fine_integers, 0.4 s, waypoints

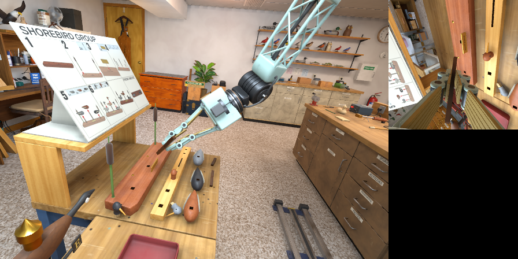R 932 -347 965, 74 31 -60, -67 28 -69, 10. Camera 780 215 1254, 12 -92 -37, -98 -17 9
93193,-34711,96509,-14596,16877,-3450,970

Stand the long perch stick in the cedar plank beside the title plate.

96677,-36637,95669,-8877,20219,-2155,0
